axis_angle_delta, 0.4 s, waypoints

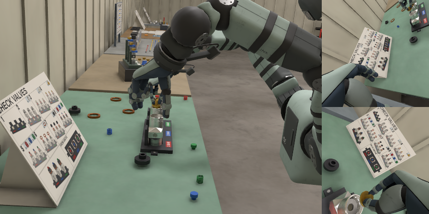R 555 -181 179, 1 -1 -100, 92 39 1, 3, tips 14 27 105, 14 47 106, 6 37 56, -8 35 50. L 503 347 315, -1 0 -100, -82 57 1, 66, tips 13 0 105, 20 -79 106, 5 -78 106, -8 -34 55. Base. Camera 409 1093 547, 10 -95 -29, -99 -12 5

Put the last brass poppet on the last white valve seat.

right position: -0.6 -0.9 -0.2; rotation: -0.59 0.80 -0.09 0.4; gripper: 0.0; thumb: 0.1 0.6 -0.1; index: 0.1 -0.6 -0.3; middle: 0.0 0.0 0.0; ring: 0.0 0.0 0.0
left position: 0.1 0.1 -0.1; rotation: 0.22 0.97 0.13 0.1; gripper: 6.6; thumb: 0.0 0.0 0.0; index: 0.0 0.0 0.0; middle: 0.0 0.0 0.0; ring: 0.0 0.0 0.0
base: 0.0 0.0 0.0
